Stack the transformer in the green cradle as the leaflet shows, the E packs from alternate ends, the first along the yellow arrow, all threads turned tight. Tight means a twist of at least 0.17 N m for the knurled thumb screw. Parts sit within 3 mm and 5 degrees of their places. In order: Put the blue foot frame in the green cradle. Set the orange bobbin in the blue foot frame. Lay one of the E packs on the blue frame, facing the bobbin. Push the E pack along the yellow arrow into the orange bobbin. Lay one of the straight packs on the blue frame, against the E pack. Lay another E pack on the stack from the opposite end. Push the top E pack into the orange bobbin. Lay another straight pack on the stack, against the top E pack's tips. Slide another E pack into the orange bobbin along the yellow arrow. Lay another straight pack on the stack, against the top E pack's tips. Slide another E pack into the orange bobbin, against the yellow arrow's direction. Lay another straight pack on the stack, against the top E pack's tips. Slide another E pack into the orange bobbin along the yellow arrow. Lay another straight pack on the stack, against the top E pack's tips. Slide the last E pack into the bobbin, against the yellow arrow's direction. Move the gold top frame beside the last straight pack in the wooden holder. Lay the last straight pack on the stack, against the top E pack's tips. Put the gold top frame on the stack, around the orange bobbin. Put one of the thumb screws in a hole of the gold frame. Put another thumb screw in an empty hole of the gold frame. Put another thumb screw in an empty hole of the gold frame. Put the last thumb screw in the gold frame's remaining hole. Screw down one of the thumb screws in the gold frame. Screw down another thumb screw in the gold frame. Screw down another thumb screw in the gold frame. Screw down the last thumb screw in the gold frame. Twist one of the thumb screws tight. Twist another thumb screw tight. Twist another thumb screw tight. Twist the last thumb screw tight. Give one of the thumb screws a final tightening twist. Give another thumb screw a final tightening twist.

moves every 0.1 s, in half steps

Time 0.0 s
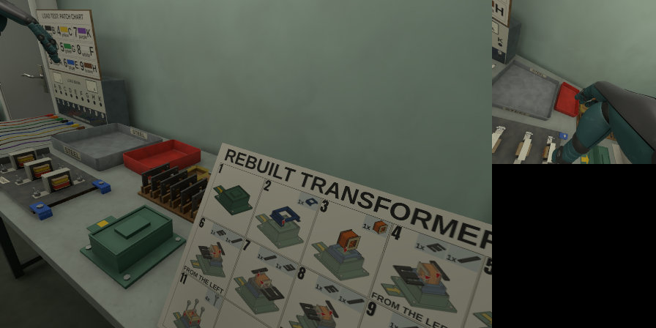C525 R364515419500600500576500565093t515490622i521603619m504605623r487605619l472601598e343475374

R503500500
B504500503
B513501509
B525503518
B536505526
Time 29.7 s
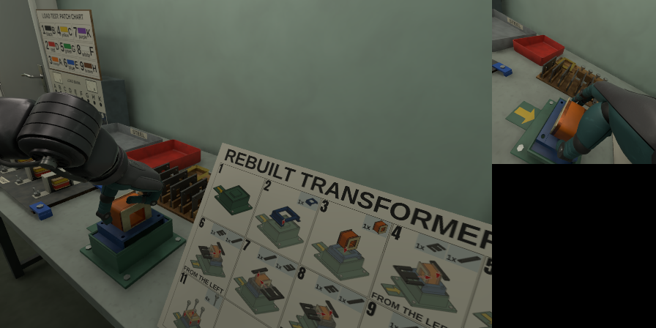C525 R450575353478597511553502585075t515502622i524592622m506593623r492530571l483530563e423527321

Rt500501500r499502506
hold
R501496502l500501502
R501490502
R501478502
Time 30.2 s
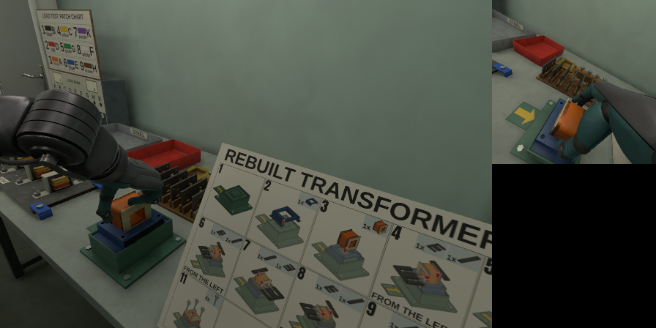C525 R450574352478597511553502585074t515503622i523592622m506592623r491532578l481532570e424527321

R501466502l501500501
R501464502
R501474502
R502486503
hold
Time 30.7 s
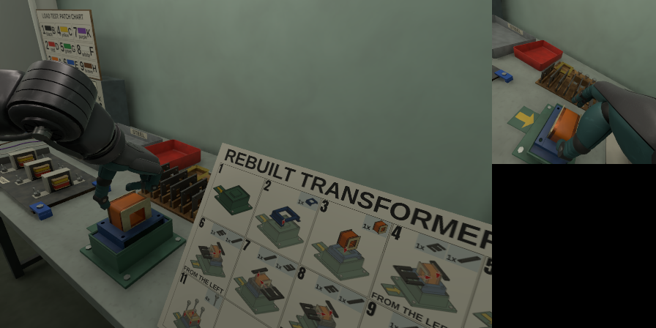C525 R450566352478597511553502585074t515503622i523592622m506592623r491532578l482532570e424520321

R499500503
hold
R501500502
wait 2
R502500503
hold
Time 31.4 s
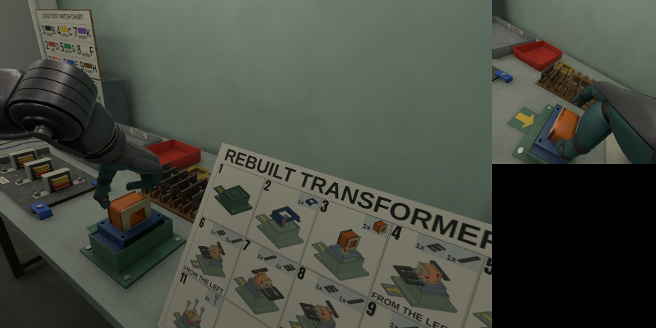C525 R450566353478597511553502585074t515503622i523592622m506592623r491532578l482532570e424520321

hold
hold
R506498513498492492500t500503500i500497500m500496500
R514496527494480483500t500507500i500493501m500492500
R524494546489462471500t500510500i500490500m500490500
R533492562489446462500t500510500i500489500m500489500
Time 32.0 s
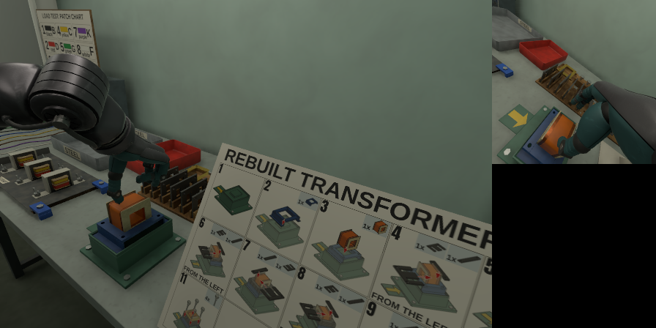C525 R453565358490599504539500592062t515509622i523586623m506586623r491532578l482532570e426519327

R540498569490436461500t500508500i500489500m500489500
R545506569492430465500t500506500i500489500m500488500
R549514568496426470500t500505500i500489500m500488500
R551518567499422475500t500505500i500489500m500490500
R551524560502422477500t500506500i500496500m500496500
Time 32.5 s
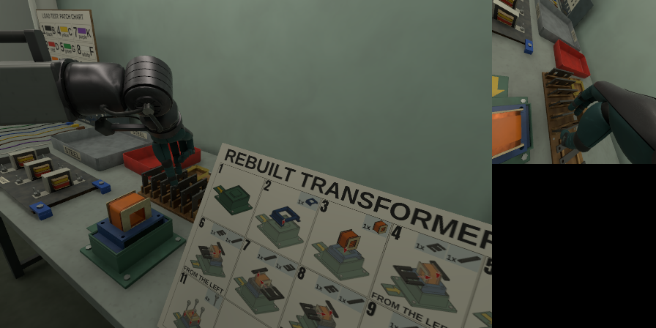C525 R467568376521598503472503596034t515519622i523569623m506568623r491532578l482532570e443519344

R551526553506422482500t500507500i500496500m500497500
R551530537510424489500t500509500
R550534523514430496500t500505500
R539526514512448500500t500505500
R524518509508466502500t501506498i500496499m500496499r500499499
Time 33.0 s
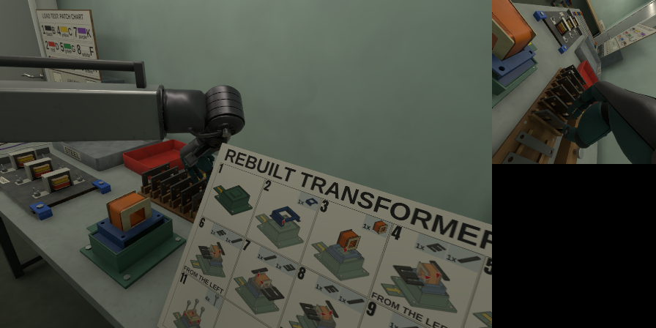C525 R480575386520594527419501558022t515528622i523565623m506565623r491532578l482532570e470527354

R510508505t500501500i501500500m500499500r500499500
R503502501500496500500t500501500
Ri500502501m500502501
Rr500500499
Rm500501500
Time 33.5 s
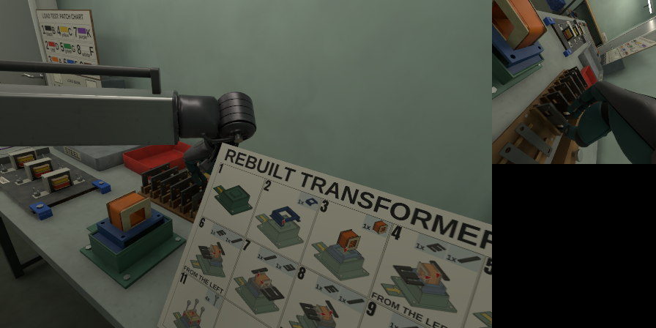C525 R481576387517594530415499552020t515530622i524565623m506565623r491531579l482532570e473529354

hold
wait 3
R498506504
R498514504
R498526504
R499532503500502500500
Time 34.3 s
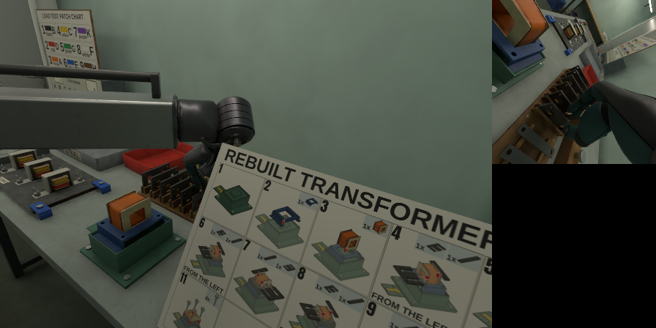C525 R481580387517594530415499552020t515530622i524565623m506565623r491531578l482532570e473532355

R499526503
R499514503
R498506501
R500502500
hold
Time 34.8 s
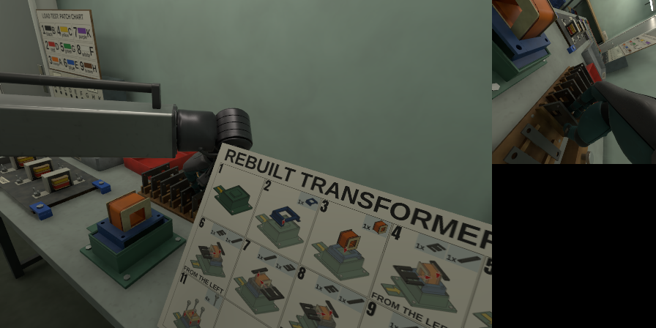C525 R481584387518594530415499553020t515530622i524565623m506565623r491531578l482532570e473535354

hold
Rt500502500i500496499m500499500
Rt500505500i500493499m500495500
hold
Rt500505500i500497500m500495500
Rt500504500i500498500m500495500
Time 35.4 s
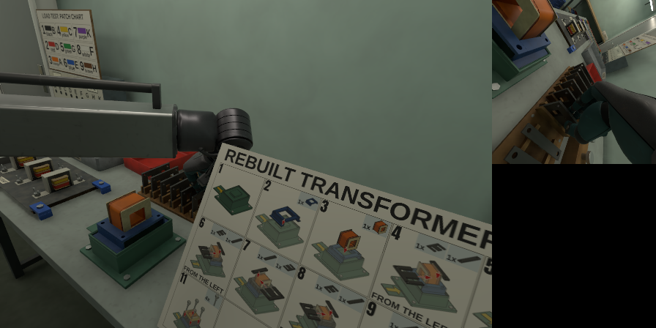C525 R481584387518594530415499553008t516536622i524559622m506560623r491531578l482532570e473535354

Rt500504500i500496499m500495500
Rt499504500m500495500
Rt499504500i500496499m500495500
Rt499500500i500498500m500499500
Rt501506497m500498498
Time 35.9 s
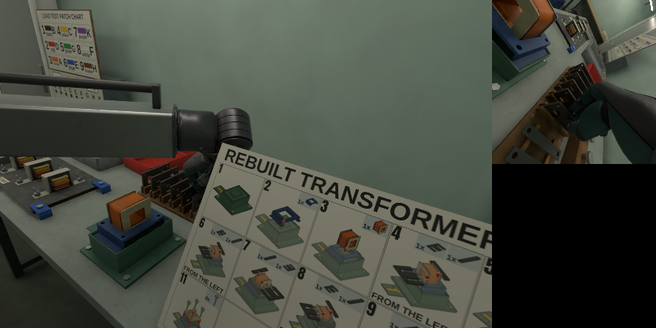C525 R481584387518594530415499553003t515537623i524555621m506555623r491531578l482532570e473535354

Rt502512495i499496499m500495497r500499496l501500497
Rt502517493i498494498m499493496l502499496
Rt502515494r500499496
R499494503i498493498m499492497r500499496l502499496
R499488503r500499496l501499496
